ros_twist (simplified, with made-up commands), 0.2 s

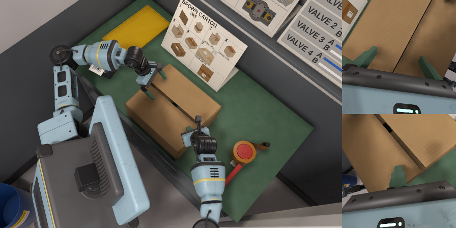R 522 129 1019, 2 62 -79, 100 -3 0, 0. L 470 368 1032, 37 -38 -85, -74 -67 -2, 110. Base. Camera 261 -204 2199, 17 34 -93, 93 -38 3

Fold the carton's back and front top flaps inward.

right_twist: {linear: {x: 0.000, y: 0.000, z: 0.000}, angular: {x: 0.00, y: 0.00, z: 0.00}}
right_gripper: {position: 0.000}
left_twist: {linear: {x: -0.010, y: -0.005, z: -0.054}, angular: {x: 0.00, y: 0.00, z: 0.00}}
left_gripper: {position: 0.110}
cmd_vel: {linear: {x: 0.000, y: 0.000}, angular: {z: 0.00}}
